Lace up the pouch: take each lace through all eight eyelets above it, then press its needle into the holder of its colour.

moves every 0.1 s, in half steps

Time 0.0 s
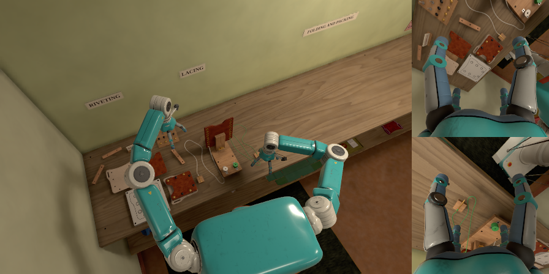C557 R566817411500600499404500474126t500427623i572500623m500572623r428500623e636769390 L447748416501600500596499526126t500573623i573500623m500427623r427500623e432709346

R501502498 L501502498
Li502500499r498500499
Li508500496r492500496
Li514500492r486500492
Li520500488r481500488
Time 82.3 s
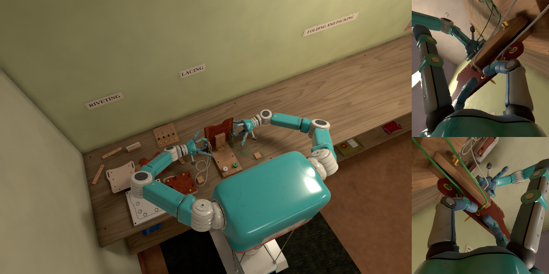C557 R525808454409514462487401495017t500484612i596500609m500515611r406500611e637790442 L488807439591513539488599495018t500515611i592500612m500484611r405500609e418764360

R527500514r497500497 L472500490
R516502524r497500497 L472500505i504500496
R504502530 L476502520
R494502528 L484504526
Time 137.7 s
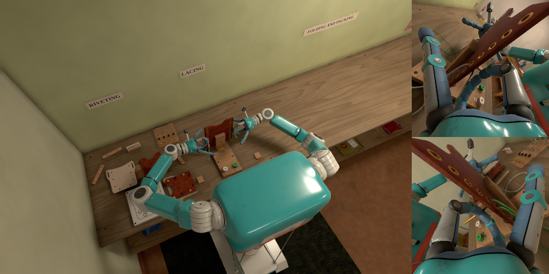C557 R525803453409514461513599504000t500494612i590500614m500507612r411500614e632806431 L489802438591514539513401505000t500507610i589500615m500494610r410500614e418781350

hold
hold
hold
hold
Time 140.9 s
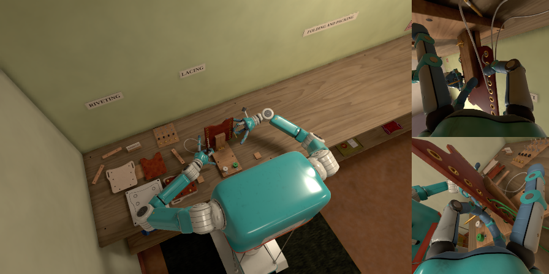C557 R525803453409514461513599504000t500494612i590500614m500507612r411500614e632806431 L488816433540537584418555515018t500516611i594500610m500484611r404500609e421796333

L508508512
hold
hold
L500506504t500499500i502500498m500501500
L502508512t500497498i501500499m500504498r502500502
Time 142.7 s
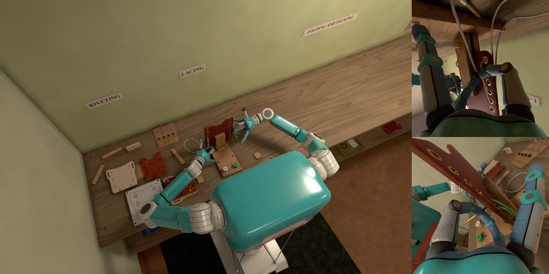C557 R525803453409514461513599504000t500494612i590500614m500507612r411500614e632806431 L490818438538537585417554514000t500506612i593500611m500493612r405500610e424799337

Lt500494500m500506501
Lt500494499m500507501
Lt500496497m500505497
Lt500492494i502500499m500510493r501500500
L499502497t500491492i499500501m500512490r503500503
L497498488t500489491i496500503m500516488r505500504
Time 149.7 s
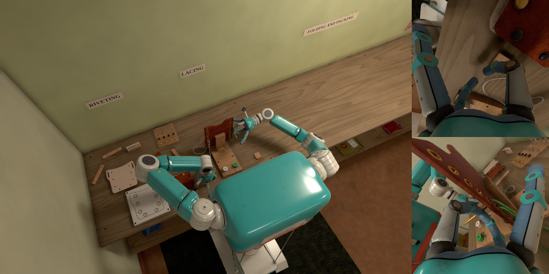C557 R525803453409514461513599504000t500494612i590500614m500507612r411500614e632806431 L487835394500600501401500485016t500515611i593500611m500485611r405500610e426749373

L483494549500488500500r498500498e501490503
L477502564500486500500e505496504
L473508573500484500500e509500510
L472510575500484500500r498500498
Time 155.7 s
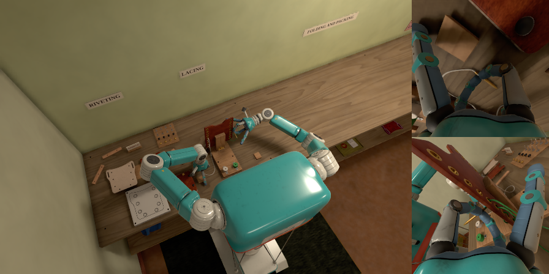C557 R525803453409514461513599504000t500494612i590500614m500507612r410500614e632806431 L478844415500600501403500474000t500506610i593500611m500493610r407500612e429755376

Li495500504
Li495500504r504500503
Li495500504r504500503
hold
R503500497t500504497m500495497r501500501 L499502497
R512498492501500498500i496500502m500493496r504500503 L499492497
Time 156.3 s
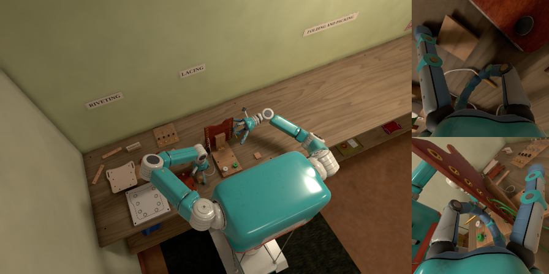C557 R525803452409514461513599504000t500495612i590500614m500507612r410500614e632806431 L478844415500600501403500474000t500506610i591500613m500493611r410500614e429755376

R524494491501500494500i495500504r505500503 L501480498
R537484490498500490500t500505496i494500504 L501468498
R544472493492502483500i494500503r504500502 L501462498
R546460500474508474500i498500501r505500503 L498460499501500498500
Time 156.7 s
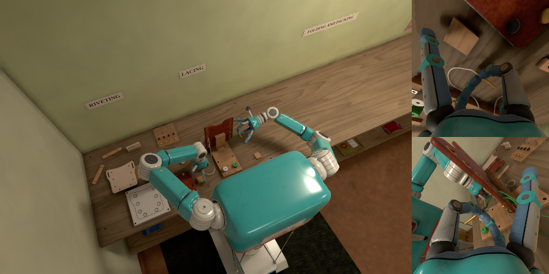C557 R531800451410519461519598503000t500494612i585500617m500506612r415500617e640802432 L478839415500600501403500474000t500506610i588500616m500493611r415500617e428751375

R541452505460512467500i497500501r505500503 L497458501501504494500
R536448507450516465500 L494454499504508491500
R534446508444518467500i497500502 L489452500506510485500
R535444509441520470500 L487446499509514480500
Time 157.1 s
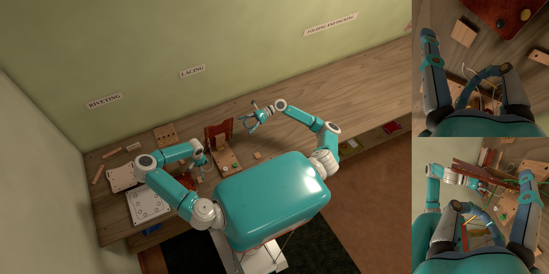C557 R541788453412530463543583465000t500494612i580500619m500506612r420500620e649788437 L477827415507600503403508479000t500506610i588500616m500493611r415500617e423746370

R533442510440520472500 L483440499514518473500
R529444513439520474500 L478436499519522467500
R525448513439522476500 L473432501522524464500
R525448513439522476500 L471422503528528460500e463488410
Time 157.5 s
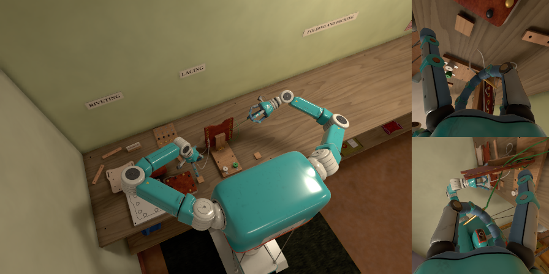C557 R547775456412531463548548427000t500494612i580500620m500506612r420500620e654776439 L473813416531594514405531497000t500506610i588500616m500493611r415500617e414742353

R525446513439522476500 L472412505531528459500e471492416
R522444514439522476500 L473404508532528462500e478498425
R522442514439520476500 L475398507535526465500e485502439
R526434516441520475500 L476394511537524466500e490500452
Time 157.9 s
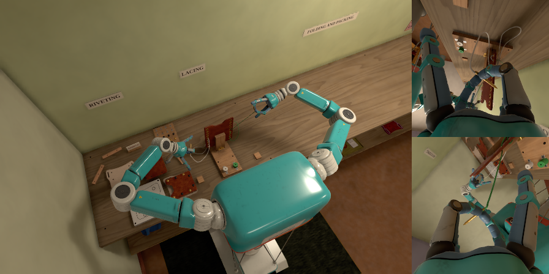C557 R552764459412530463541507409000t500494612i580500620m500506612r420500620e658764440 L467794417556579525417552523000t500506610i588500616m500493611r415500617e409741337

R529424515445520476500 L477392512538522467500
R532412512457516484500 L479388513540520467500
R536402507469510491500 L479384513539518469500
R543400492478506501500 L479384508537514470500e497526497
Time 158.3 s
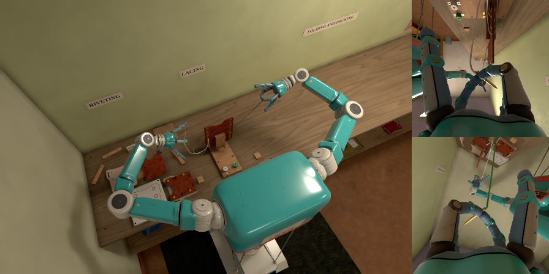C557 R559743462412530463526465410000t500494612i580500620m500506612r420500620e660752440 L462765421579551535439558554000t500506610i588500616m500493611r415500617e408743331

R546402479482504512500 L480382502535512469500e497546503
R547408466483502519500e516486487 L481380489533508469500e498554504
R549410458482500523500e537480466 L483380473528504471500e499554502
R548414453483500525500 L488384453525502474500e501550494
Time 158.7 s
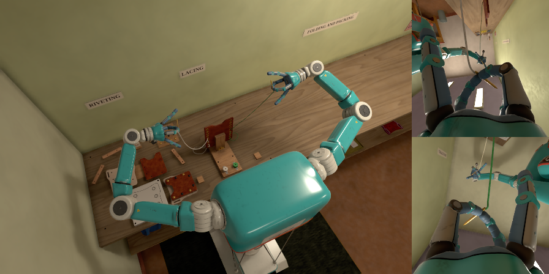C557 R568724458409516462528457414000t500494612i580500620m500506612r420500620e667746434 L458741420589526538454555570000t500506610i588500616m500493611r415500617e408754331

R549412452484500526500 L492388438522502475500e501546492
R547414451484500528500 L495392426521502476500e504550500
R546414454485500529500 L496396424518500477500e507550509
R544410458488500528500 L497398422517500477500e509542524
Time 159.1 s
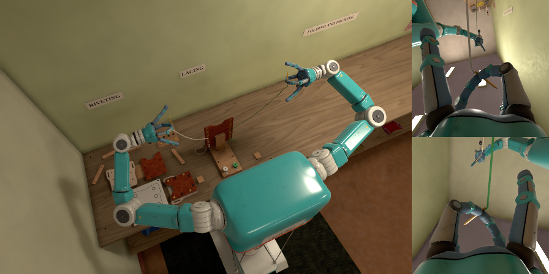C557 R580702447408490462538453420000t500494612i580500620m500506612r420500620e676742424 L456713404592501540465550579000t500506610i588500616m500493611r414500617e409764330

R543408462488498528500 L497398422517500477500e513534540
R543404466489498526500 L495394426515500476500e515518557
R541404472490500524500 L494390434513500475500e513496560
R540402474490500524500 L493388440514500473500
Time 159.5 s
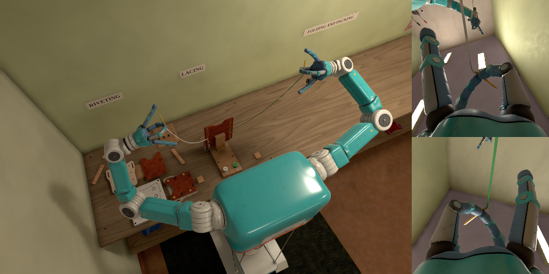C557 R589680440412470464547454424000t500494612i580500620m500506612r420500620e678740419 L455690388590480539474546585000t500506610i588500616m500493611r414500617e411768341

R539402471490500524500 L492386444512500472500e503458534
R539400471490500524500 L491384446512500472500e502446531
R538400473492500525500 L492382448512500472500e499442517
R538400477491500526500 L491382450512500472500e496432505
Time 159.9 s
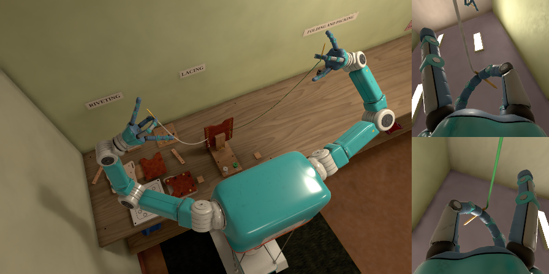C557 R598657434419452466555458428000t500494612i580500620m500506612r420500620e678735418 L452663376584459536483543589000t500506610i588500616m500493611r414500617e411758346

R536402478490500524500e494490504 L490384452512500472500e497430497
R534400478490500524500e487466505 L489382454512500472500e502428494
R533402479490500522500e483462508 L490384457512500472500e504424495
R529416482491500520500 L493396462508500475500
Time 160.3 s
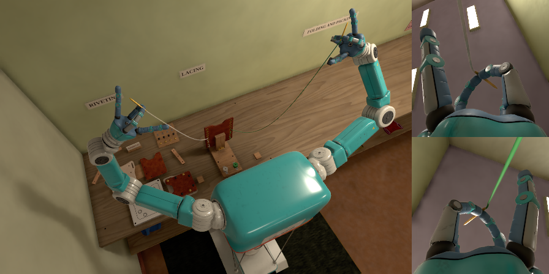C557 R605634430429436471562463431000t500494612i580500620m500506612r420500620e675729420 L450637365573440531492537593000t500506610i588500616m500493611r414500617e411742346

R522434485493500517500 L494412469507498479500
R515454491495500511500 L494438480506498485500
R504476495 L498466490503500493500
R489500500501500498500 L508494506500500500500
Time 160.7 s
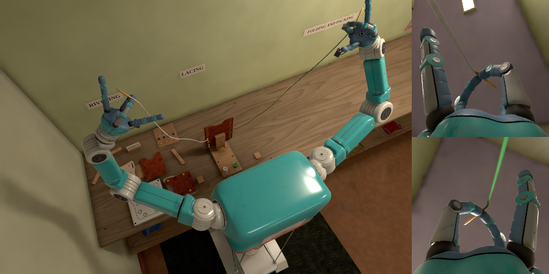C557 R608623428434430473565465432000t500494612i580500620m500506612r420500620e671725423 L448622360566431528495534594000t500506610i588500616m500493611r414500617e413732345

R469518506503502493500 L519518526497500507500
R443536510507500483500 L533538549493500517500
R422552514510500476500 L543554567490500524500e506510522
R407566519512500472500 L551566579490500528500e507514525
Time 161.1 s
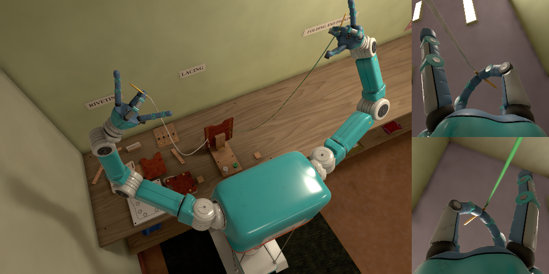C557 R599628430428437471561462431000t500494612i580500620m500506612r420500620e669724426 L454627368572438531492537593000t500506610i588500616m500493611r414500617e414733349

R401574518514500469500 L556574581489500530500
R403580519514500469500 L556582581486500531500
R409586519513500471500 L553588579486500531500
R413592519511500470500t500504497m500493495r501500500 L548592575487500529500
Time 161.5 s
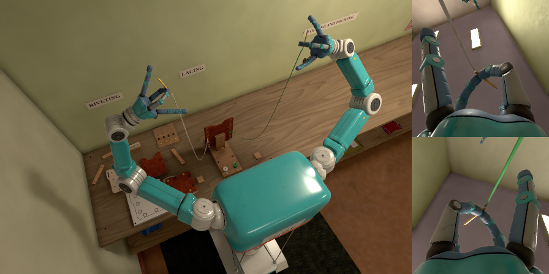C557 R575647435415460465551456426000t500494612i580500620m500506612r420500620e662724432 L467646389585461536482543588000t500506610i588500616m500493611r414500617e416738356

R420596520510500472500 L542596568488500528500e506526520
R430604522511500474500 L534604563489500526500e500532509
R440610522509500474500 L526610557488500523500e499540506
R451616522503500473500 L518616549482502521500e496544500
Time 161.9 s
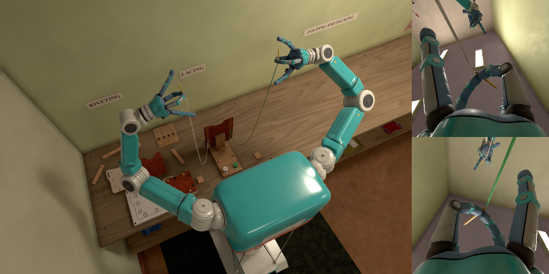C557 R559670439409481462542452423000t500494612i580500620m500506612r421500620e658727436 L475669404590481539473547584000t500506610i588500616m500493611r414500617e416747359

R459620524493498471500 L512620542476504516500e496546494
R466620522481498468500 L507620538466502509500e491546481
R469622521471498466500 L506622535456502505500t500498499i499500501m500506496r499500499e491544476
R472626520465500465500 L504626532449500502500e491542474
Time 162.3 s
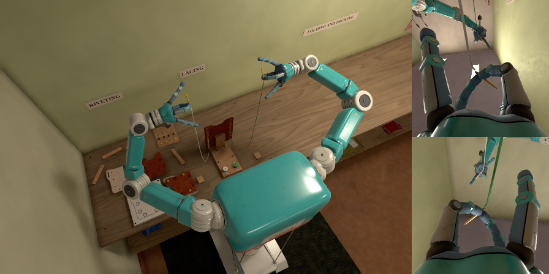C557 R551694444408496462532438429000t500494612i580500620m500506612r421500620e659731437 L477693413592497540471561573000t500506610i587500616m500493611r414500617e415758355

R476624520463500464500 L503624529448498499500e492540473
R479626517460502465500 L504626526448496495500e492540468
R480626511459504469500 L506626522449496493500e495542467
R483626508460506472500 L506626516454496491500e498544469
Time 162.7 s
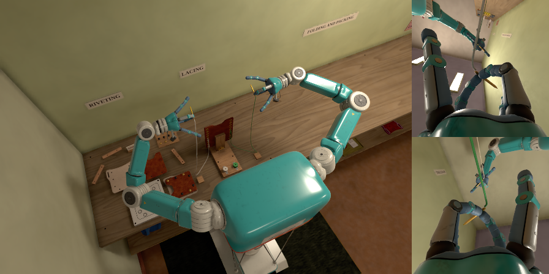C557 R545725449408510462510412454000t500494612i580500620m500506612r421500620e658735439 L477724421591511539473588539000t500506611i587500617m500494611r417500619e413767349

R487628505464506478500 L508628512458496491500e501550468
R489628500469504482500 L508628506465496491500e504554467
R491628496471504485500 L509626504470496489500e508556466
R493624495474504489500 L508624501474496489500e512556466
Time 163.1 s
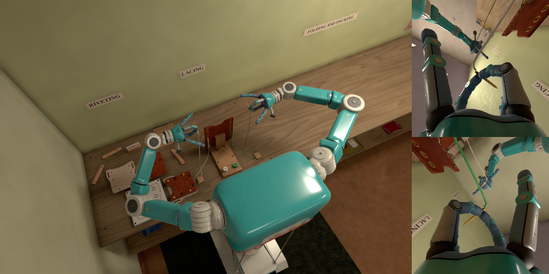C557 R542753449409514462495403478000t500494612i580500620m500506612r421500620e658744441 L479752423591514538480597512000t500506611i586500617m500494611r417500619e414780341

R495620496478504490500 L509620500478496490500e515554470
R496616498482504492500 L509614500481496494500e517552475
R494612498483504493500 L510610502483498495500e520548480
R490606493490502493500 L514606504489498495500e523546486
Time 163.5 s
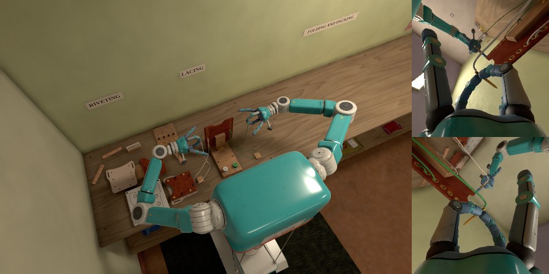C557 R541778449408513462488401494000t500494612i580500620m500506612r421500620e656757442 L481777424591514539486599497000t500506611i586500617m500494611r417500619e419792335

R482596490 L521596507e525544493
R471578485498500499500 L532578512e525536507
R461556483 L539554515
R458532482 L541532516
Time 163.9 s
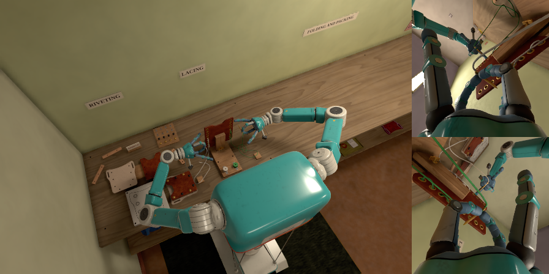C557 R535796446408514462487401496000t500494612i580500620m500506612r421500620e650768444 L487794427591514539487599495000t500506611i586500617m500494611r417500619e424800336

R460514481 L540514513
R468504484 L535504511
R479502489 L525502508
R490502493 L512502503
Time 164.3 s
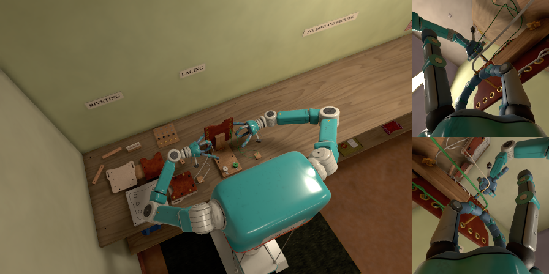C557 R528797443408514462487401496000t500494612i580500620m500506612r421500620e644770446 L494796430591514539487599495000t500506611i586500617m500494611r416500618e427802340

Lm500505496
Lt500498499i501500499m500504497r497500498
Li502500498r496500497
hold
